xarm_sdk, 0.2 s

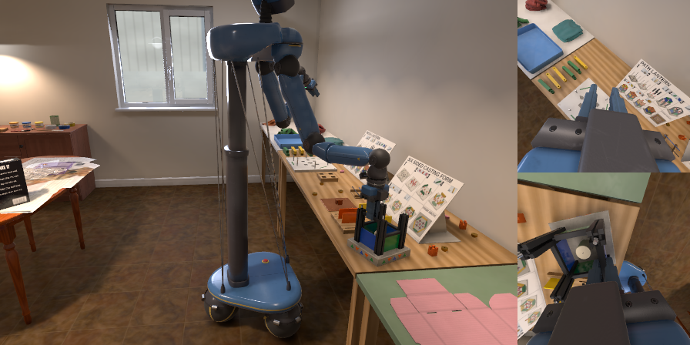R 299 -678 970, 0 0 -100, -97 -24 0, 11. L 481 447 1315, 66 38 -65, 50 -87 0, 26. Base. Camera -366 -1728 1523, 20 93 -31, 98 -21 1
right.set_servo_cartesian([299.1, -677.5, 969.6, 180.0, -0.2, -76.1])
right.set_gripper_position(99)
left.set_servo_cartesian([481.4, 447.5, 1315.1, 179.9, -49.6, 30.0])
left.set_gripper_position(234)
base.move(0.0, 0.0, 0.0)

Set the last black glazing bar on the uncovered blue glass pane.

right.set_servo_cartesian([299.2, -677.5, 960.3, 180.0, -0.2, -76.1])
right.set_gripper_position(0)
left.set_servo_cartesian([481.4, 447.8, 1315.0, 179.9, -49.6, 30.0])
base.move(-0.1, 0.1, 0.0)
